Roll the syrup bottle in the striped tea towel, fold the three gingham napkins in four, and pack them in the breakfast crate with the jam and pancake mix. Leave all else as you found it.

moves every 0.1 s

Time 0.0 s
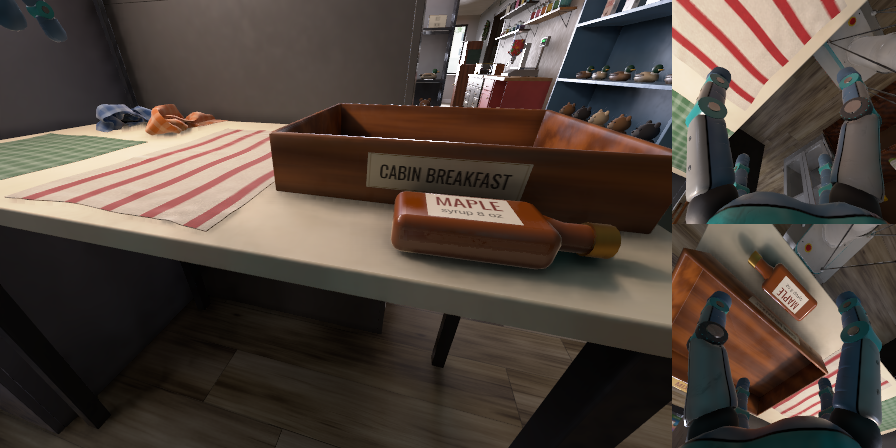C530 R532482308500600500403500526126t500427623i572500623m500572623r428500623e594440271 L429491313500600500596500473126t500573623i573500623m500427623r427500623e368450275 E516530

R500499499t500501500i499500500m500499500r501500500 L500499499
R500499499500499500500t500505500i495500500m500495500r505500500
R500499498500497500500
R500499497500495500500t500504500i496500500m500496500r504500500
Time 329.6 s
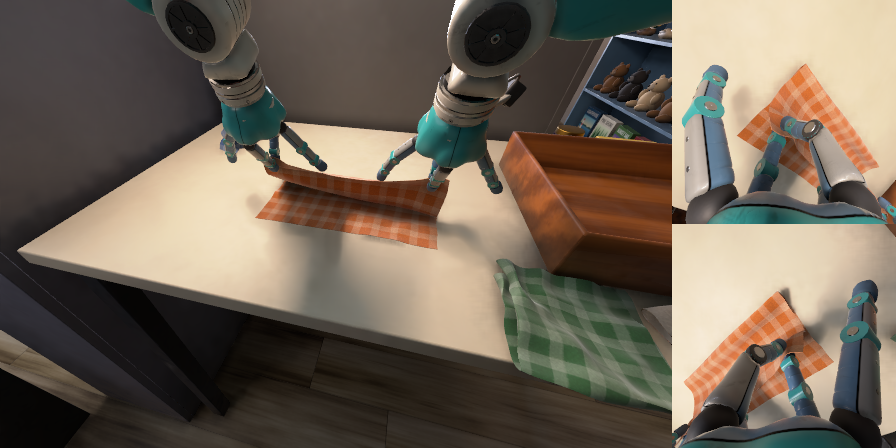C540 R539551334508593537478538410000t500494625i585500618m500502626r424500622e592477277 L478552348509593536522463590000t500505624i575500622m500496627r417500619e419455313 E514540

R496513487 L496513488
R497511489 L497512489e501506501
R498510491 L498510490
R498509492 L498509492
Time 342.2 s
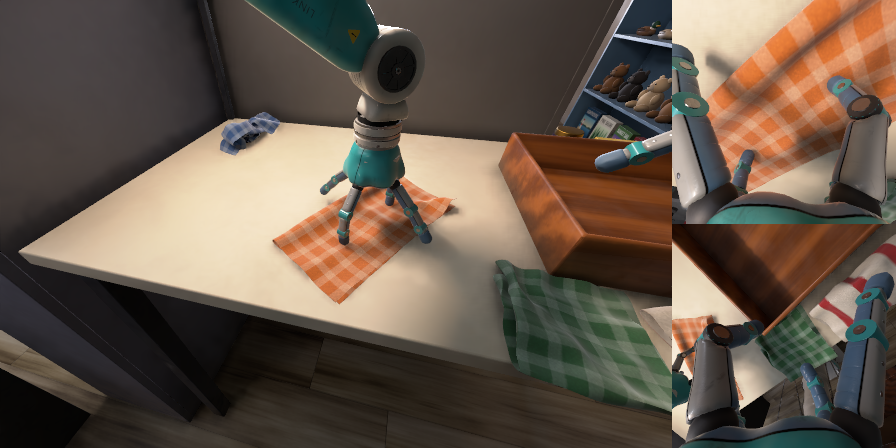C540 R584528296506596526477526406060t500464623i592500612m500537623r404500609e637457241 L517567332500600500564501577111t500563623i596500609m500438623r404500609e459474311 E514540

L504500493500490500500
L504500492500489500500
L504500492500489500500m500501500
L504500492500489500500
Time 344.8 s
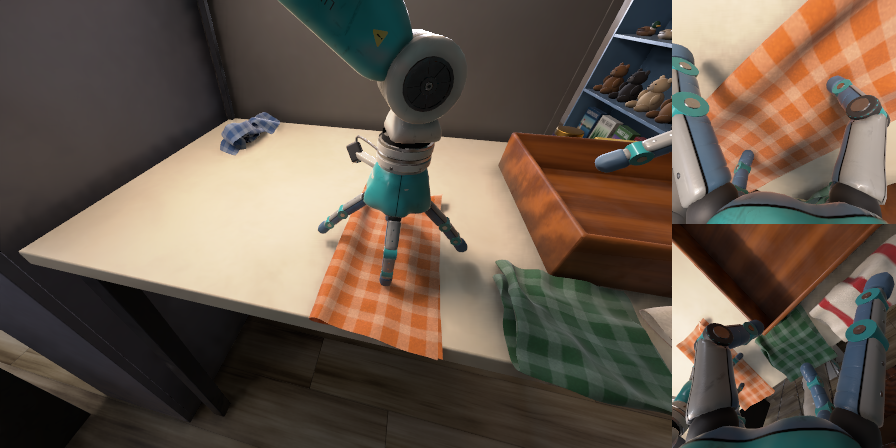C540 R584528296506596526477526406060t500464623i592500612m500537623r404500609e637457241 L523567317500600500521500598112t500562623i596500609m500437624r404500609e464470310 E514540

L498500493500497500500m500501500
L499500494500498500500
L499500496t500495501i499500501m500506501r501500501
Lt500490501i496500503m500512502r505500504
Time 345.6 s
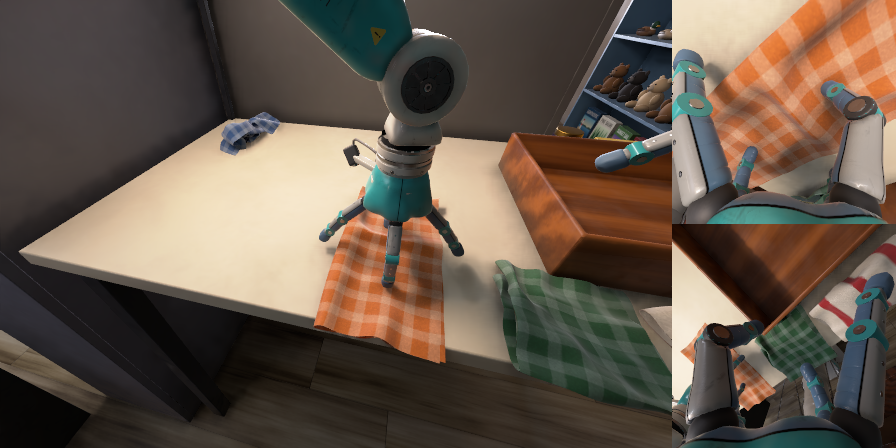C540 R584528296506596526477526406060t500464623i592500612m500537623r404500609e637457241 L522567315500600500517500598099t500556624i591500613m500444624r410500613e464468310 E514540

Li496500503m500500499r505500503
Lt500499499i498500502r502500501
Li501500500r499500499
L499501498i503500498m500501500r496500497
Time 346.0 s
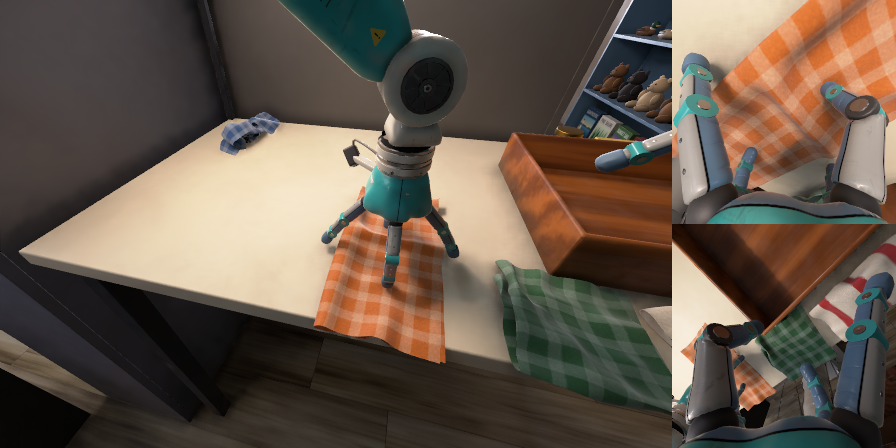C540 R584528296506596526477526406060t500464623i592500612m500537623r404500609e637457241 L522567315500600500517500598099t500556623i588500615m500444623r413500616e464469310 E514540

L499500497500500500500t500498500r495500497
L498500496i504500497r496500497
L498500496501499500500i505500496r497500498
Lr498500498
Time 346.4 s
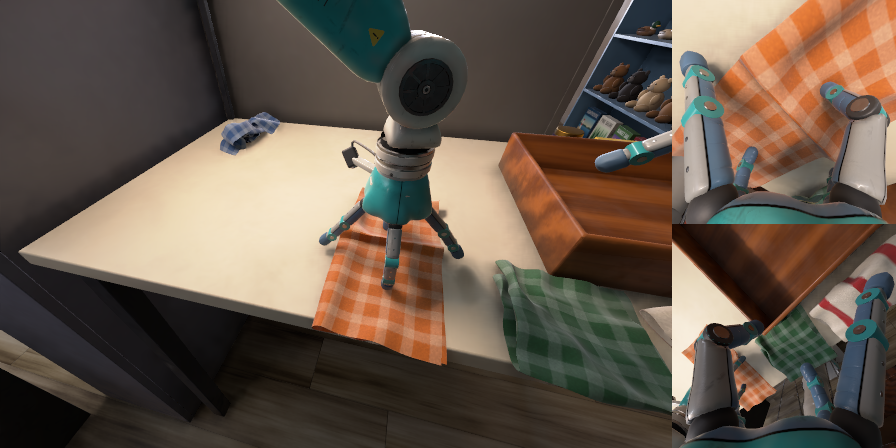C540 R584528296506596526477526406060t500464623i592500612m500537623r404500609e637457241 L522567314500600500516500599096t500555623i591500613m500445623r409500613e464468310 E514540

hold
Li502500498
Lr499500499
Lt500499500r499500499
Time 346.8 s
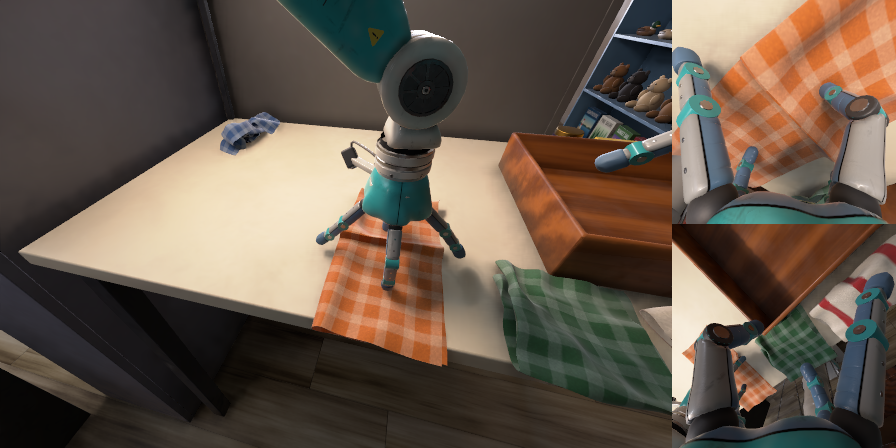C540 R584528296506596526477526406060t500464623i592500612m500537623r404500609e637457241 L522567314500600500516500599095t500554623i593500612m500446623r407500611e464468310 E514540

L500496499501501500500t500495500m500506500
L500489498502501499500t500489500i501500500m500514500r503500502
L500483498504501499500t500484499i498500501m500522498r504500503
L499482497504502499500t500485498i496500503m500521497r505500504
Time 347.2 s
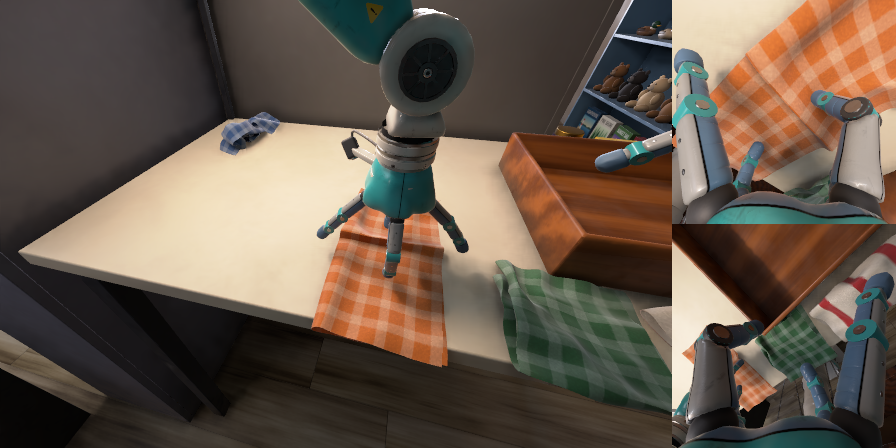C540 R584528296506596526477526406060t500464623i592500612m500537623r404500609e637457241 L522562313501600503517497598068t500542623i591500613m500461623r409500612e464464310 E514540

L499485496503502499500t500505500i505500496m500501500r495500497
Lt500502501m500498501
L500497499t500499501
hold
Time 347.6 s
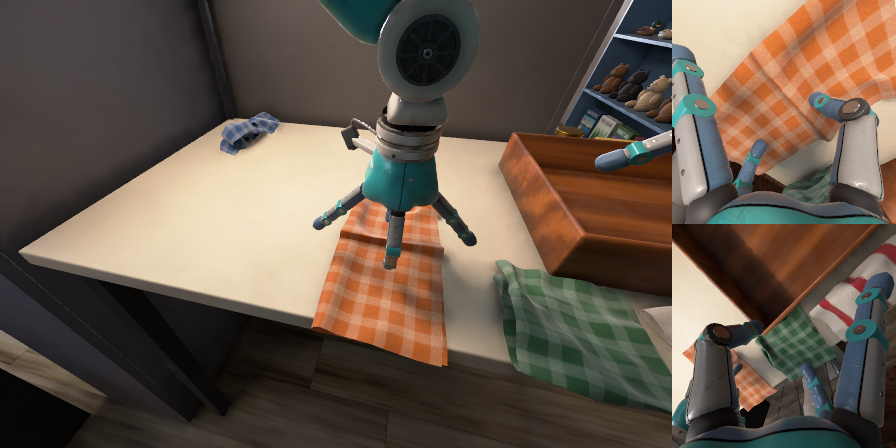C540 R584528296506596526477526406060t500464623i592500612m500537623r404500609e637457241 L522560313502600505519495598065t500541623i596500609m500462623r404500609e463460310 E514540

L500498498
L498496492502500499500
L496493486505501499500
L495492482507502499500
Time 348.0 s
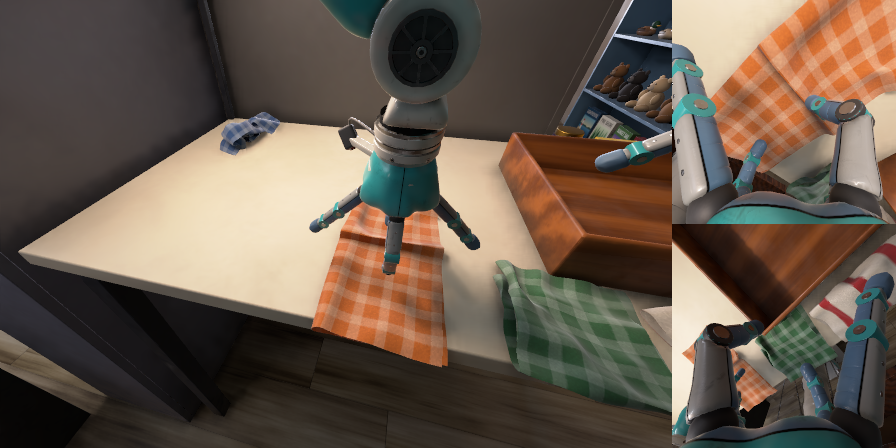C540 R584528296506596526477526406060t500464623i592500612m500537623r404500609e637457241 L521558309503599510520490598063t500538623i596500609m500462623r404500609e464457309 E514540

L495492480507501499500
L495494481507501499500
L495496482507501499500
L495497483507501499500
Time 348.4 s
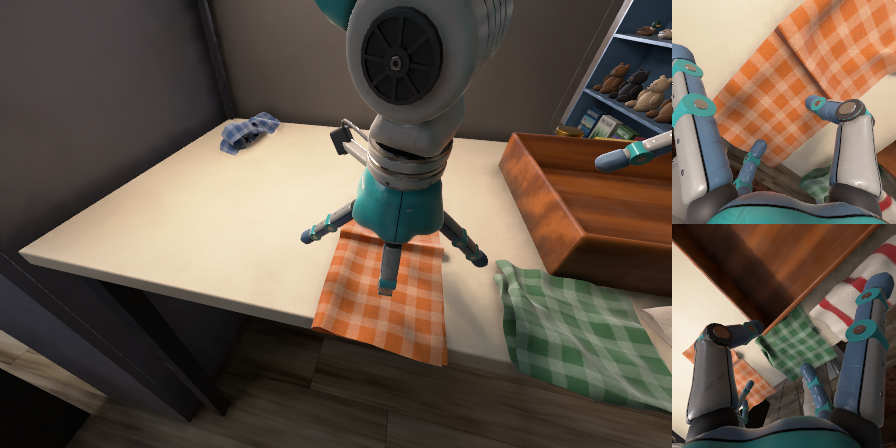C540 R584528296506596526477526406060t500464623i592500612m500537623r404500609e637457241 L518556302505598520521480596063t500538623i596500609m500462623r404500609e468451307 E514540

L496497483507501499500
L496498483507502499500
L496499484507502499500
L496500484506501499500
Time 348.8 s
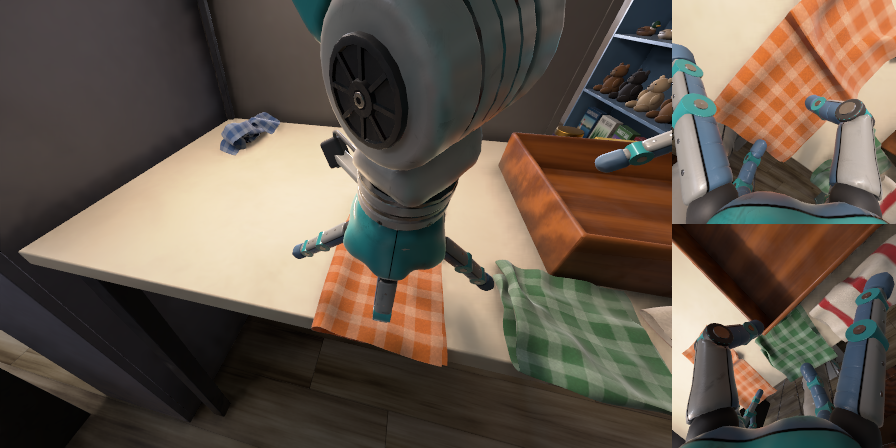C540 R584528296506596526477526406060t500464623i592500612m500537623r404500609e637457241 L517556295507595530523469592062t500538623i596500609m500462623r404500609e472449304 E514540

L496501484505500499500
L496504485505500499500
L496506485505500499500e511508495
L496508486505500499500e514510493
